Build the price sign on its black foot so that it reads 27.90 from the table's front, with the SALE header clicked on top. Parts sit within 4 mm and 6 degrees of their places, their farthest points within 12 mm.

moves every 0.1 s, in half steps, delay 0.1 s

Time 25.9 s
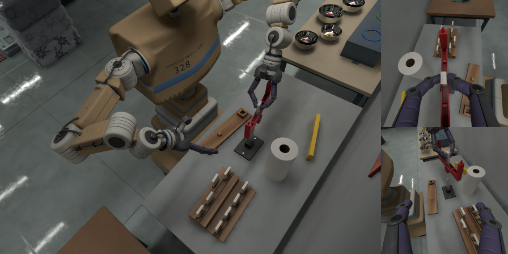C557 R488685359561565546554509416126t500426646i500574647e395657342 L540694392472579445414504551004t500509645i500489645e575622484

L488526494500522500500
L494518499497514499500
L498508501497508499500
L499500503
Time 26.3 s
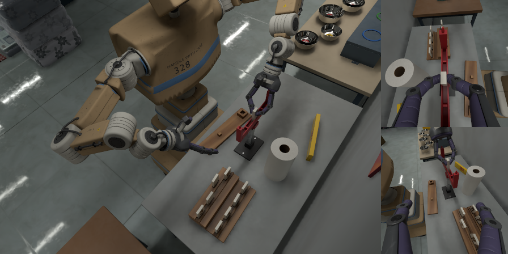C557 R488685359561565546554509416126t500426646i500574647e395657342 L538699390464579450422505563004t500509645i500489645e576627479

hold
hold
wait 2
L502496503
hold
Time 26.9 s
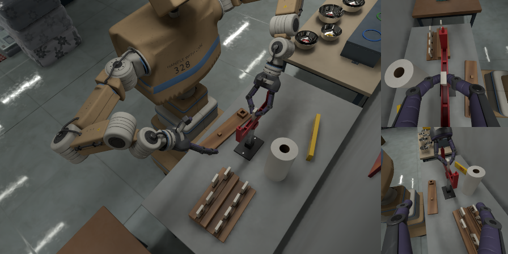C557 R488685359561565546554509416126t500426646i500574647e395657342 L537699390464579450423505563004t500509645i500489645e576627479

hold
hold
L498506501503500501500
L497516502504502502500
L497520502
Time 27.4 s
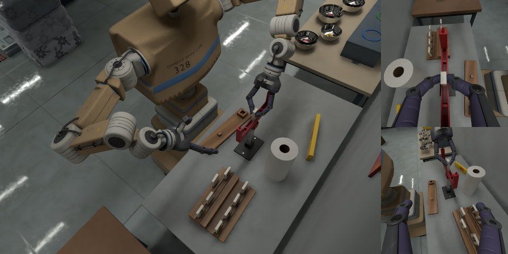C557 R488685359561565546554509416126t500426646i500574647e395657342 L538701390464579451423504563004t500509645i500489645e576627478

L497516502
L498514504
L499514503
L501514504
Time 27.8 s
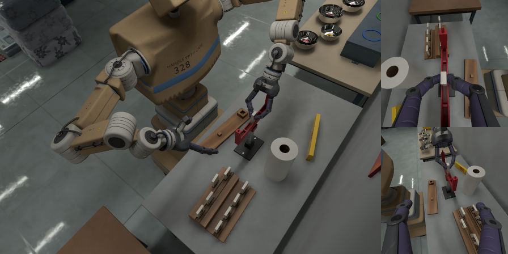C557 R488685359561565546554509416126t500426646i500574647e395657342 L537705390463579452423503564004t500509645i500489645e576630477

L501518504
L501516504
hold
hold
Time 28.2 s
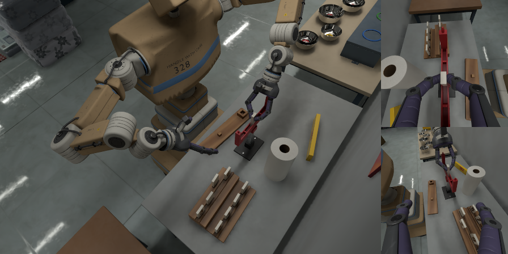C557 R488685359561565546554509416126t500426646i500574647e395657342 L537707390463579451423503564003t500509645i500489645e577632476

hold
L501512504
L501520504
L501524504503498501500
L501522504e498508490
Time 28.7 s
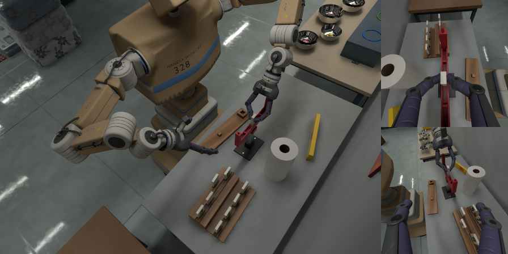C557 R488685359561565546554509416126t500426646i500574647e395657342 L537709390463579451423503564003t500509645i500489645e577633476

L501516504e497504492
Le498504494
hold
hold
L501506504t500478488i500535477
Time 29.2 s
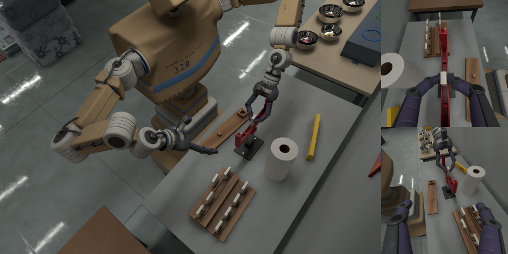C557 R488685359561565546554509416126t500426646i500574647e395657342 L537710390463579451423503563003t500509644i500489645e577633475

L501500502t500492497i500513495
L501500502t500501500i500499500
L499498503500500500500t500503500i500497500
Lt500504500i500495500
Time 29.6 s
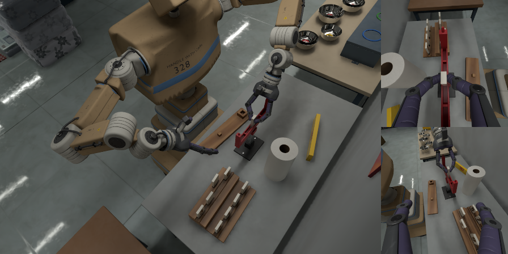C557 R488685359561565546554509416126t500426646i500574647e395657342 L537710390463579452423502563007t500511645i500488646e576632475

L499494503t500511500i500490500
L502480506t500511501i500491501
L504466509t500507501i500494501
L510458518
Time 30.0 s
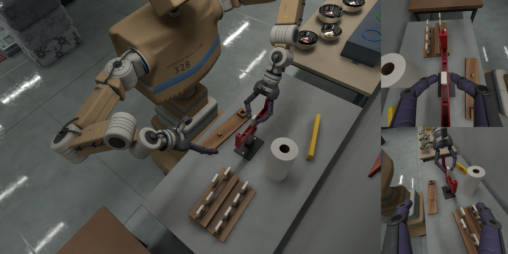C557 R488685359561565546554509416126t500426646i500574647e395657342 L538708390463579452423502563026t500522646i500479646e576632476

L515454526
L524448532498494501500
L529446538499486503500
L537454547499476503500
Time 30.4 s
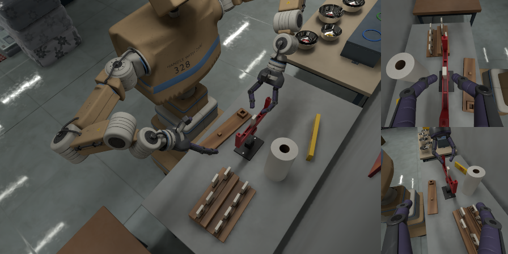C557 R488685359561565546554509416126t500426646i500574647e395657342 L542698395464579450421502561028t500523646i500478646e578626483

L545462554497468502500
L548470559497464502500
L548476559497466502500e506488576
L548480559498466501500e504492573
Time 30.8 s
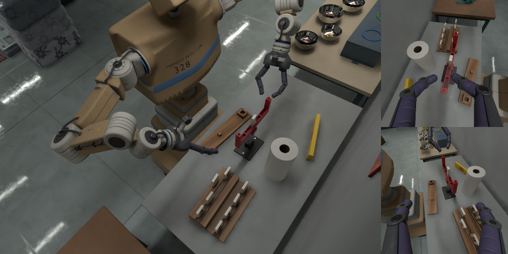C557 R488685360561565546554509417126t500426646i500574647e395657342 L552690406475577441409502540028t500523646i500478646e581623499

L549482561498464501500e504500573
L552482561497466502500e501504572
L552484561497466502500
L551486560498466501500
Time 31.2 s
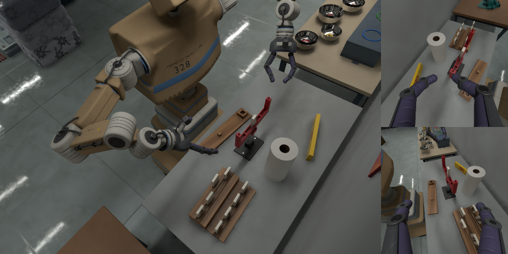C557 R488685359561565546554509417126t500426646i500574647e395657342 L564687419490575435401501516028t500523646i500478646e582622516

L549488561497464499500
L552490561497464499500
L552490561497464499500e496526554
L551488560497464499500
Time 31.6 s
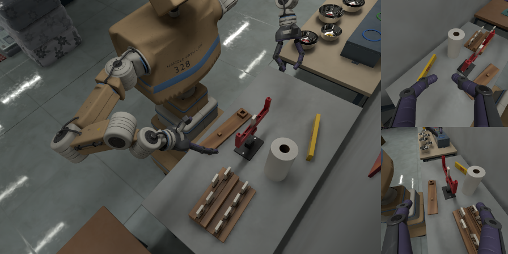C557 R488685360561565546554509417126t500426646i500574647e395657342 L575685431507573432401500490028t500523646i500478646e581626531

L551488560497466499500
L546490553497468499500e497526534
L540492548499470498500e500524524
L532494539499478498500e496516515
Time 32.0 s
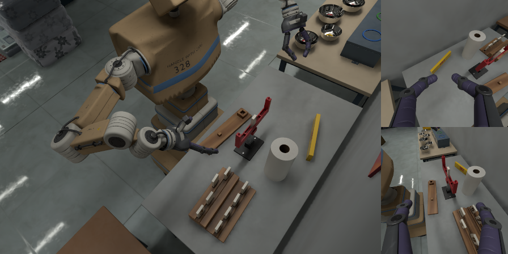C557 R488685360561565546554509417126t500426646i500574647e395657342 L586683443524571434406499465028t500523646i500478646e580632542

L521494527499484498500
L510496515
hold
hold
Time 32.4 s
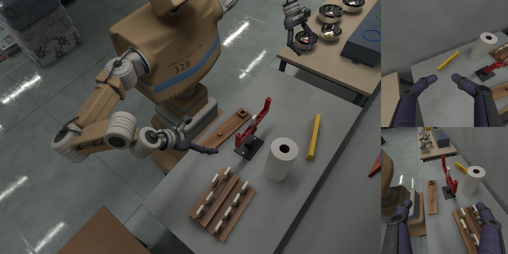C557 R488685360561565546554509416126t500426646i500574647e395657342 L591682448530571436410500457028t500523646i500478646e579635545

hold
hold
hold
L497498499
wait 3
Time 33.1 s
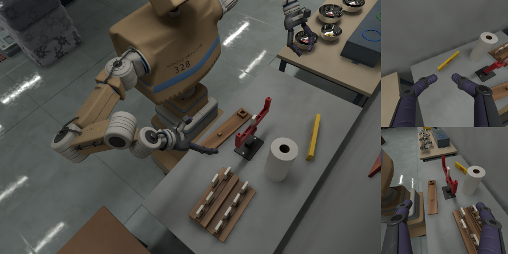C557 R488685360561565546554509416126t500426646i500574647e395657342 L591682447531571436410500457028t500523646i500478646e579635545

B500497503
B498486510
B496471520
B495457530
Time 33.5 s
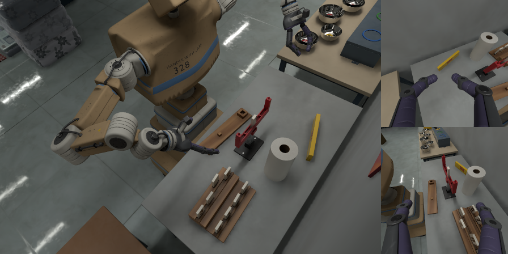C557 R488685358559565547556509418126t500426646i500574647e395657340 L589683448531571437411499455028t500523646i500478646e576635545

B495448536
B494444539
B494447538
B495451535
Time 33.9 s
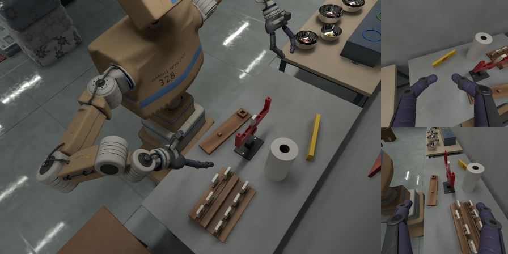C557 R482685346554565554565509424126t500426646i500574647e392657320 L572682446539571441416500445028t500523646i500478646e552634542

B496462527
B497475518
B498489508
hold
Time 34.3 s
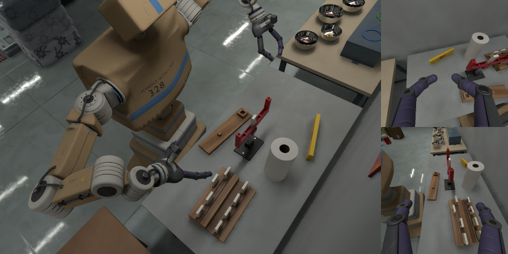C557 R479685338550565558570509429126t500426646i500574647e392657303 L562682444543571444420500440028t500523646i500478646e532635538

hold
hold
hold
hold
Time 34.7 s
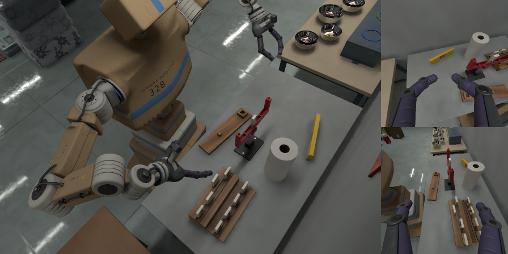C557 R480685339550565557570509429126t500426646i500574647e392657303 L563682445543571444420500440028t500523646i500478646e532635538

hold
R499500503t500501500i500499500
R502514499499498498500t500512500i500488500
R507532495499496498500
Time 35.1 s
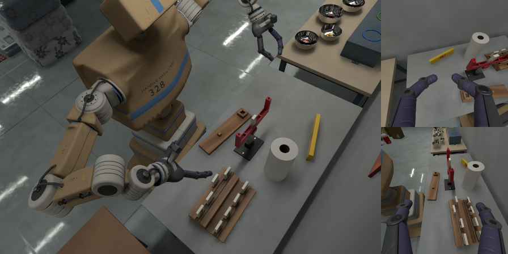C557 R480685339550565557570508429126t500426646i500573647e392657303 L563682445543571444420500440028t500523646i500478646e532635538

R514554493498494497500t500511499i500489499
R519570492498490497500t500507499i500490499
R522582490498490497500t500506500i500489500
R524588488497490495500t500505500i500488500
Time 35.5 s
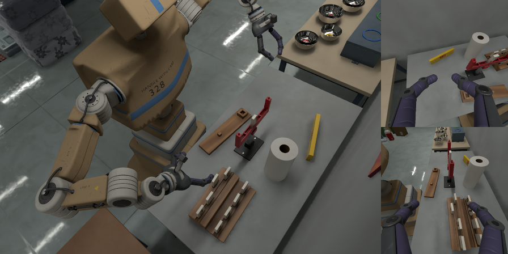C557 R483699337548564560574507433100t500441646i500557646e394661303 L563682445543571444420500440028t500523646i500478646e532635538

R522588490495488493500t500506500i500488500
R522588492494488495500t500507500i500488500
R521582495495490496500t500508500i500488500
R520570498498492497500t500508500i500488500
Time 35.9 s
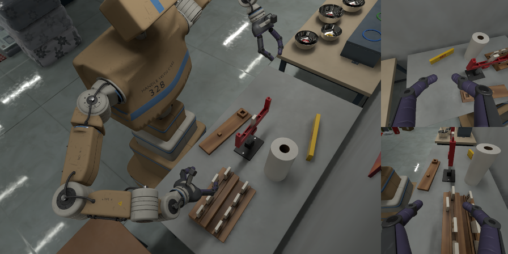C557 R488718335545564562580502440078t500449646i500543647e401668303 L563682445543571444420500440028t500523646i500478646e532635538

R517552503498494497500t500508500i500488500
R509534506t500508500i500488500
R503516505t500508500i500488500
R501502502499500498500t500511500i500495500
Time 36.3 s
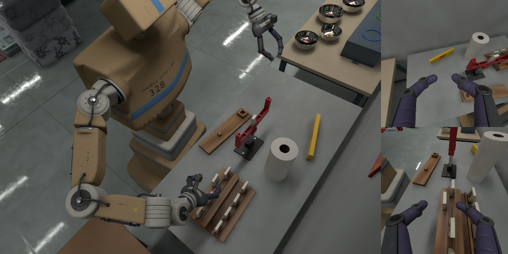C557 R491729335543564563582500443054t500458646i500529647e407673304 L563682445543571444420500440028t500523646i500478646e532635538

Rt500512500i500495500
R498496501t500512500i500496500
Rt500508500i500499500
Rt500508498i500486496
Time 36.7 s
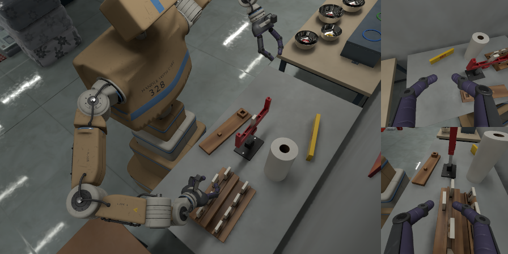C557 R492729335544564563583499444034t500472646i500523647e408673304 L563682445543571444420500440028t500523646i500478646e532635538

R497496502t500504500i500499500
R497494502t500509498i500487496
Rt500517494i500479490
Rt500499501i500505502
